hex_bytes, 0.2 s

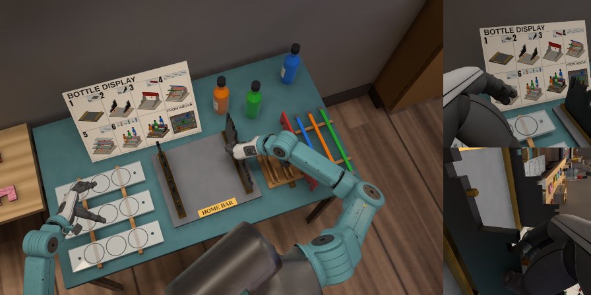R 69 1361 567, -20 77 61, -93 5 -37, 5, tips 18 40 122, 23 60 123, 5 59 122. L -360 1252 333, 60 77 23, 36 0 -93, 96, tips 15 12 123, 21 -106 124, 4 -106 125. Base. Camera 1493, 1 93 38, 100 -1 0

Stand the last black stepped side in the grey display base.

7FF81C8078257AC7E8FFF800800800800800800800800800800800800800800800000800800800800800800800800800800800800
